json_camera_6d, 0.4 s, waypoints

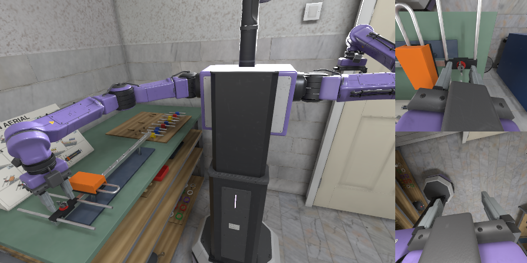R 697 -217 895, 5 89 45, 96 8 -28, 94. L -409 207 563, 6 89 45, -46 42 -78, 43. Base. Camera 1315, -5 -89 -45
{"right": {"position": [0.697, -0.217, 0.895], "rotation": [0.283, -0.450, 0.847, 0.957, 0.082, -0.277], "gripper": 0.094}, "left": {"position": [-0.409, 0.207, 0.563], "rotation": [0.884, 0.166, -0.437, -0.464, 0.425, -0.777], "gripper": 0.043}, "base": [0.000, 0.000, 0.000]}

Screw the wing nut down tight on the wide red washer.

{"right": {"position": [0.697, -0.217, 0.895], "rotation": [0.283, -0.450, 0.847, 0.958, 0.082, -0.276], "gripper": 0.094}, "left": {"position": [-0.409, 0.207, 0.562], "rotation": [0.911, 0.138, -0.388, -0.408, 0.434, -0.804], "gripper": 0.007}, "base": [0.000, 0.000, 0.000]}
